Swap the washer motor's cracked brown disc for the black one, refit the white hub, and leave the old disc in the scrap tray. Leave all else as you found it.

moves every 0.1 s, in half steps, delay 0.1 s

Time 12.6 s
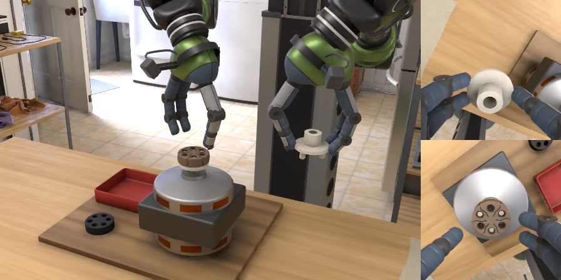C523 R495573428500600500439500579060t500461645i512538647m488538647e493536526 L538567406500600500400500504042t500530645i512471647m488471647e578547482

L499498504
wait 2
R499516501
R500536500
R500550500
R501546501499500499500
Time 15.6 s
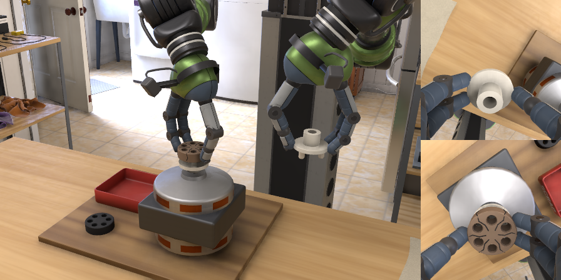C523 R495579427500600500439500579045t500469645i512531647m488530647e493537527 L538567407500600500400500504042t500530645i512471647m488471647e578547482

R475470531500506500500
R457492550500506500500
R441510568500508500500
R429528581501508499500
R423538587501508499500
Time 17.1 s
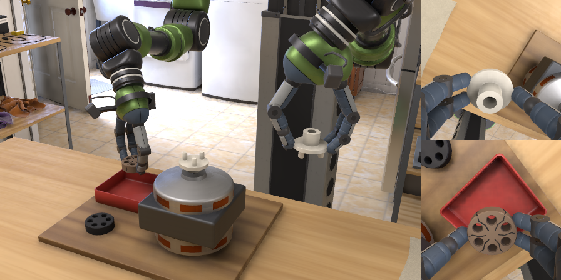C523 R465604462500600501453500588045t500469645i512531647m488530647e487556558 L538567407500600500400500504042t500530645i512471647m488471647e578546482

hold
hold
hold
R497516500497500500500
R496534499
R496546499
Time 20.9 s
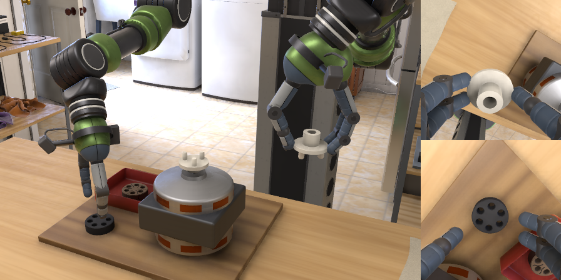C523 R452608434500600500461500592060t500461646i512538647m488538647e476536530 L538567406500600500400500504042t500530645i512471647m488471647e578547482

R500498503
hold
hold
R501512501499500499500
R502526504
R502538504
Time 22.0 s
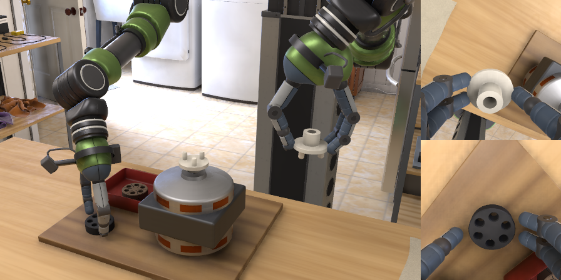C523 R452618433500600500461500592060t500461646i512538647m488538647e474532526 L538567407500600500400500504042t500530645i512471647m488471647e578547482

hold
Rt500504500i500496500m500496500
R500498506t500505500i500495500m500495500
Rt500505500m500495500
Rt500505500i500495500m500495500
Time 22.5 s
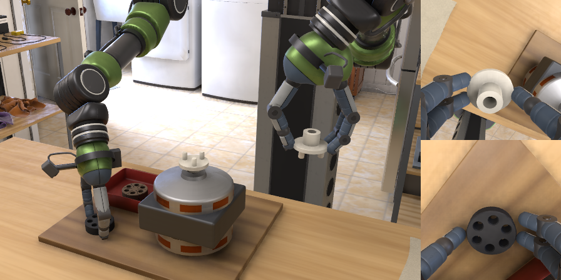C523 R452619434500600500461500592053t500465646i512537647m488534647e474531526 L538567407500600500400500504042t500530645i512471647m488471647e578547482

Rt500505500i500495500m500495500
Rt500505500i500495500m500495500
Rt500501500i500495500m500499500
Rt500499500i500495500
Ri500494500
hold
Ri500494500
Ri500494500
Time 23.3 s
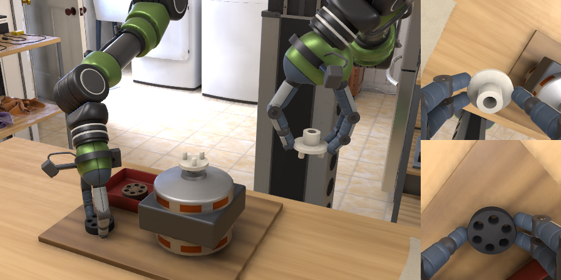C523 R452619434500600500461500592047t500467646i512532647m488531647e474531526 L538567407500600500400500504042t500530645i512471647m488471647e578547482

hold
Ri500497500
Rt500504499i500496499m500497499
Rt500507498i500494498m500495499
hold
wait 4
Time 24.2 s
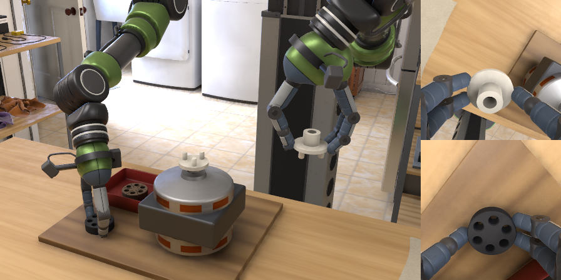C523 R452619433500600500461500592044t500469645i512531646m488530646e474531526 L538567407500600500400500504042t500530645i512471647m488471647e578547482

R503498506
hold
hold
hold
R502474504
R502448504
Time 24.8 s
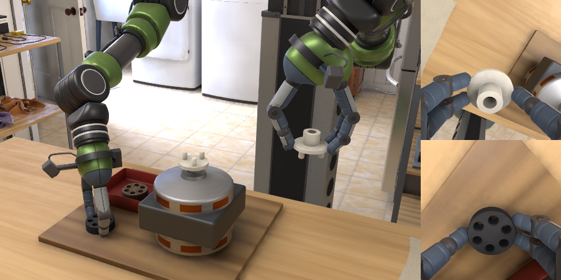C523 R453619434500600500461500592044t500469645i512530646m488530646e474531526 L538567407500600500400500504042t500530645i512471647m488471647e578547482

R501410501
R504386504500498500500
R513370504500492500500
R523366502500482500500 Lt500493499i500508498
R538370497501474499500
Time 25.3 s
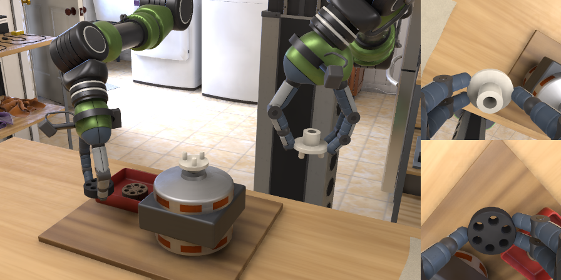C523 R455595434500600499457501590044t500469645i512530646m488530646e477538532 L538567407500600500400500504042t500530645i512471647m488471647e578547482

R554378495501472499500
R579400491501470499500
R603426488500470500500
R621450486500470500500
R628468484500472500500
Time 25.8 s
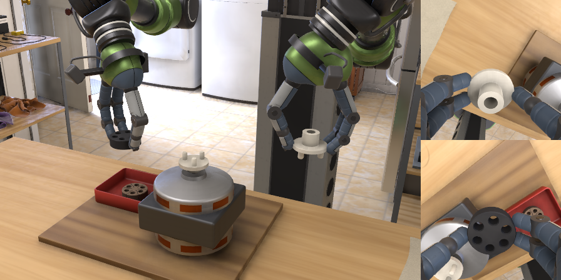C523 R472574431500600499438501578044t500469645i512530646m488530646e483536528 L538567407500600500400500504042t500531646i512471646m488472647e578547482

R621480486501476499500
R606488488501480499500
R579502494500484500500
R552516496500490500500
R527526500
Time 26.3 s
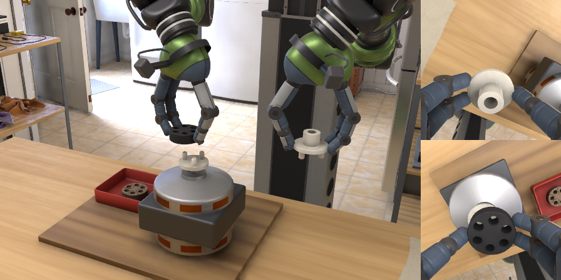C523 R493573428500600500427500569044t500469645i512530646m488530646e490534525 L538567406500600500400500504042t500531646i512471646m488472647e578547482

R511530502499498499500
R503522503
R500512503
hold
hold
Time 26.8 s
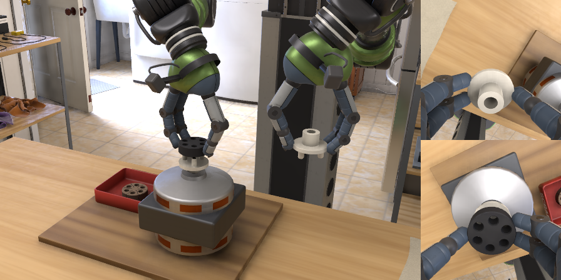C523 R496578427501600499426501568044t500469645i512530646m488530646e492535525 L538567407500600500400500504042t500531646i512471646m488472647e578547482

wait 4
R497498503
hold
hold
hold
R499500504
R499504504
R499508504
R499510504
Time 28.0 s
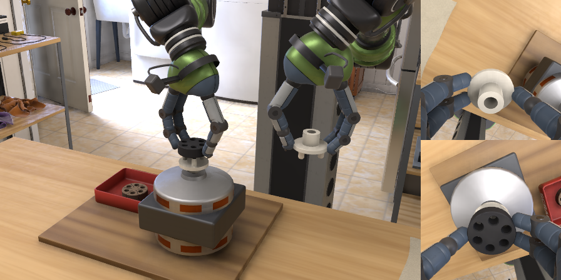C523 R495578428501600499426501568044t500469645i512530646m488530646e492535525 L538567407500600500400500504042t500531646i512471646m488472647e578547482

R500508503
R500502503500500500500
hold
hold
hold
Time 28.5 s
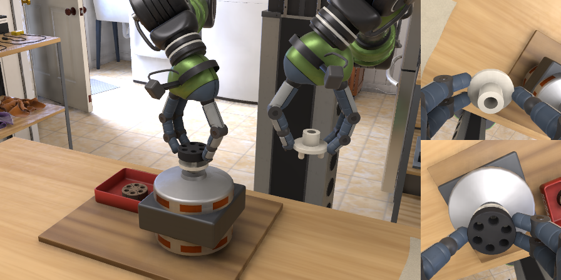C523 R495580428501600500426501568044t500469645i512530646m488530646e492535525 L538567407500600500400500504042t500531646i512471646m488472647e578547482

R499504504
R499510504
R499514504t500504500m500495499
R500510503
R500506503
hold
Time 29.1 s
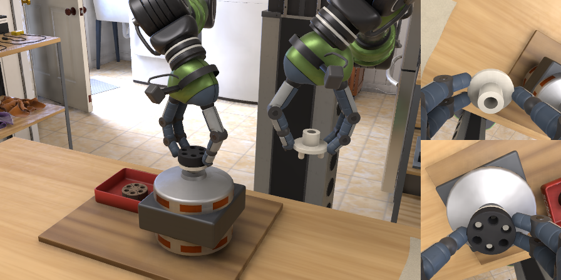C523 R495582428501600500426501568044t500468645i512530646m488529646e492535526 L538567407500600500400500504042t500531646i512471646m488472647e578547482

hold
Rt500504499i500497500m500497499
Rt500501500i500499500m500499500
Rt500499500i500501500m500501500
Rt500498500i500502500m500502500
Rt500497500i500503500m500503500
Rt500497500i500503500m500503500
Rm500503500
Ri500502500
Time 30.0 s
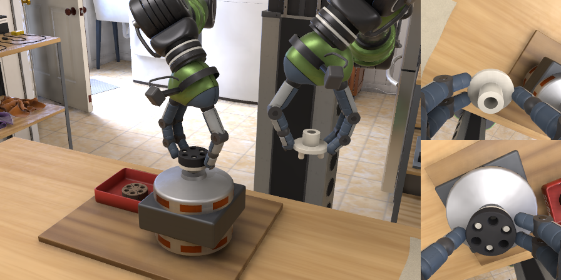C523 R495582428501600500426501568052t500464645i512534646m488533646e492536526 L538567406500600500400500504042t500531646i512471646m488472647e578547482

R499496504t500496500i500504500m500505500
R499482504t500494500i500507500m500507500
R499464504
R491448510
R480444519 Li500506499
R459456536
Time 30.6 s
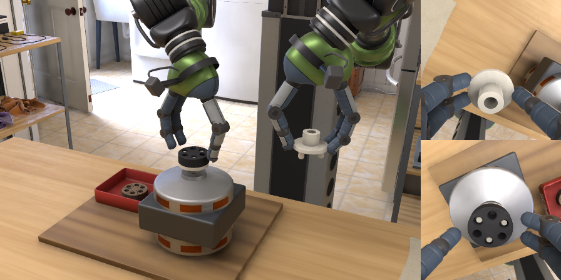C523 R495577428501600499426501568065t500459645i512540646m488540646e492535526 L538567407500600500400500504042t500531646i512471646m488472647e578547482

R440472551 L496498504
R420488567 L481498515
R406496577 L462498527
R399498581501500501500 L437500543
R399498581 L416500556
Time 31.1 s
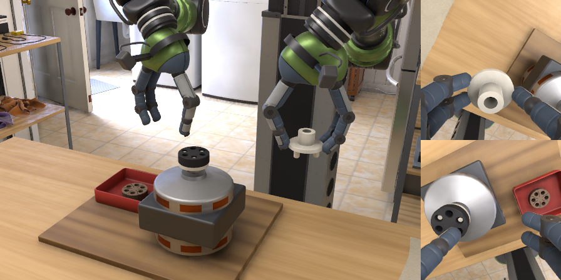C523 R479572440501600499426501568065t500458645i512541646m488540646e485542535 L534567409500600500400500504042t500531646i512471646m488472647e576547484

R405498578 L404502564
R414498571 L398502570
R432498557 L396502570
R450498543 L397502568
R470498527 L404502564
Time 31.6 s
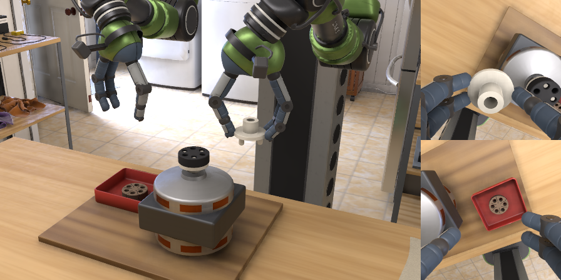C523 R460571455500600499426501568065t500458645i512541646m488540646e478547543 L513568423500600500400500504042t500531646i512471646m488472647e568549491

L415502558
L433502547
L451500536
L471500523
L488498510
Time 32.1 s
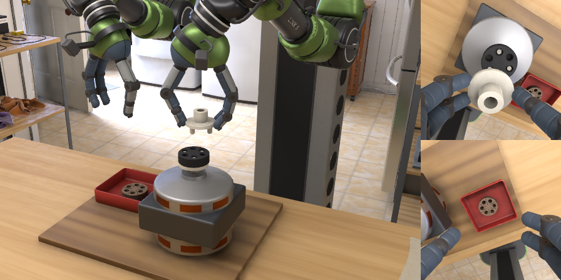C523 R457571458500600500426500568065t500458645i512541646m488540646e478547544 L497569433500600500400500504042t500531646i512471646m488472647e563549494

hold
hold
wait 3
R504500501
L504498501
hold
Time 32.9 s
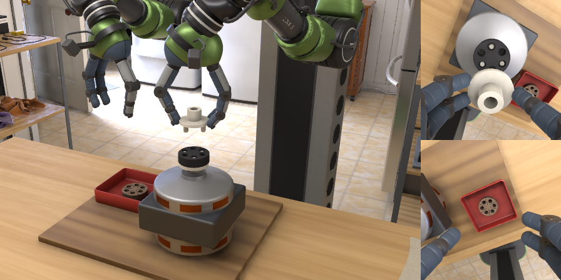C523 R458572457500600500426500568065t500458645i512541646m488540646e478547543 L495569434500600500400500504042t500531646i512471646m488472647e562549495

R501498501
hold
L500500503
L500502494
L499508483
L499514472
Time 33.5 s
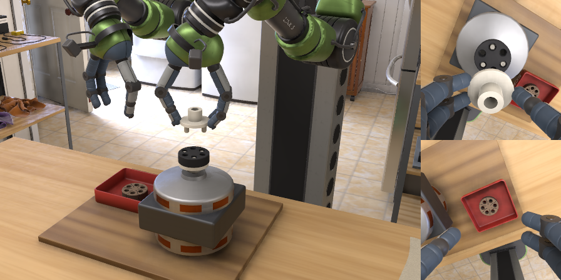C523 R458572457500600500426500568065t500458645i512541646m488540646e478547543 L496569433500600500400500504042t500531646i512471646m488472647e562549494

L500520470
L500524476
L501526487
L500522494
hold
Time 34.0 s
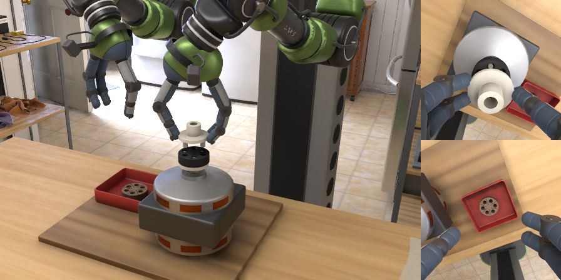C523 R458572457500600500426500568065t500458645i512541646m488540646e478547543 L495574428500600500400500504042t500531646i512471646m488472647e562548492

hold
hold
L503500503
L503504503499498499500
L503508503
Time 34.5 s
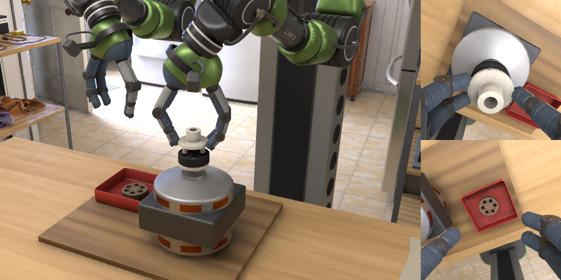C523 R458572457500600500426500568065t500458645i512541646m488540646e478547543 L495575428500600500400500504042t500531646i512471646m488472647e562548492

L500510503
hold
hold
hold
L501504501
L501510501
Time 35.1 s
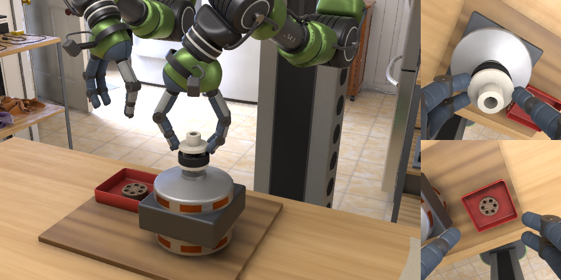C523 R458572457500600500426500568065t500458645i512541646m488540646e478547543 L495577428501600500400501503042t500531646i512471646m488472647e562548493

L503514503
L503512503
hold
L500502503
hold
hold
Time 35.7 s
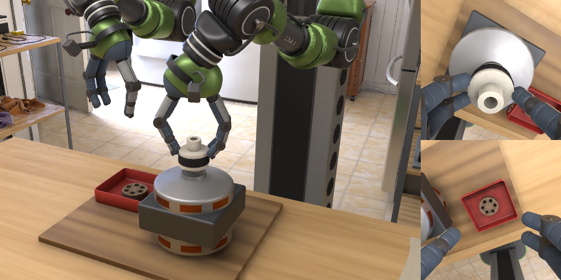C523 R458571457500600500426500568065t500458645i512541646m488540646e478547543 L495579428501600499400501503042t500531646i512471646m488472647e563549494

Lt500496499i500503499m500503499
Lt500501500i500501500m500501500
Lt500502500i500499500m500499500
Lt500503500i500497500m500497500
Lt500503500i500496500m500496500
L501500501t500504500i500495500m500494500
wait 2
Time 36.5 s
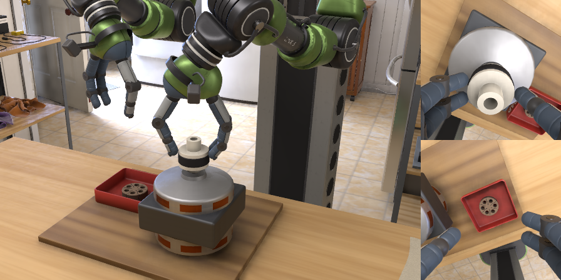C523 R458572457500600500426500568065t500458645i512541646m488540646e478547543 L495580428501600500400501503052t500536646i512466646m488467647e563549494

L501488501t500506500i500493500m500493500
L500472503
L503454503
L506440503
L517436505
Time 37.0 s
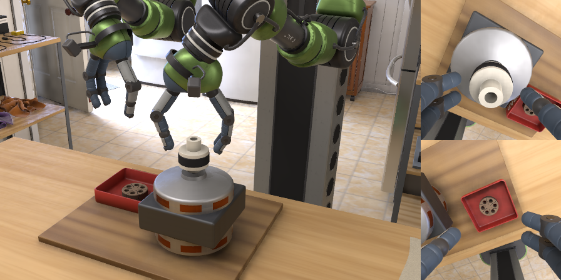C523 R458572457500600500426500568065t500458645i512541646m488540646e478547543 L495576428501600500400501503064t500541646i512460646m488460647e562548493

L534440507
L559450510
L583460513
L597470515
L598476517
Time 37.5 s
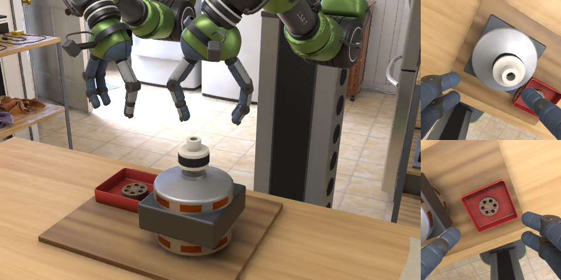C523 R458572457500600500426500568065t500458645i512541646m488540646e478547543 L504564429500600499400500503065t500542646i512459646m488459647e565549492

L586480513
L568484511
L544488508
L524494506
hold
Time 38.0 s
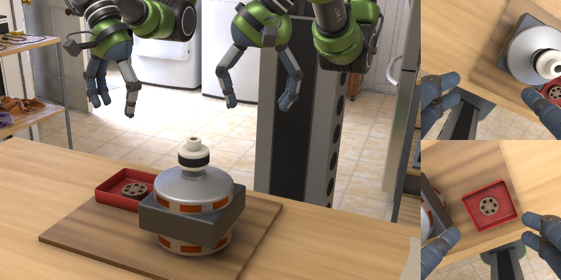C523 R458571457500600500426500568065t500458645i512541646m488540646e478547543 L522560431500600499400500503065t500542646i512459646m488459647e573553495

hold
hold
hold
hold
hold
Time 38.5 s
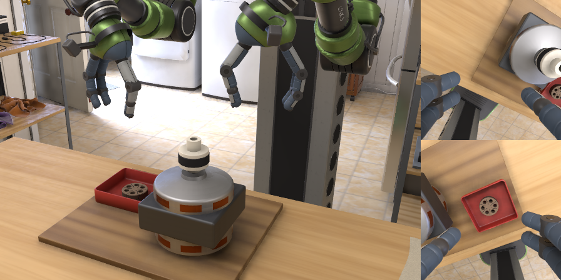C523 R458572457500600500426500568065t500458645i512541646m488540646e478547543 L523560431501600500400501503065t500542646i512459646m488459647e573553495

hold
hold
hold
hold
hold
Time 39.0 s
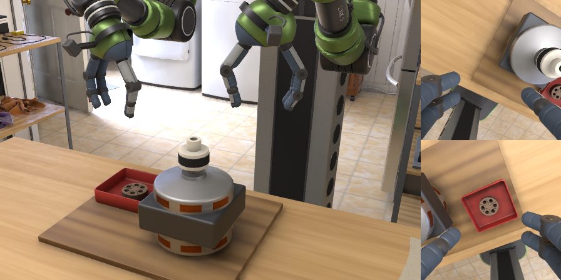C523 R458572457500600500426500568065t500458645i512541646m488540646e478547543 L523560431501600500400501503065t500542646i512459646m488459647e573552495

done
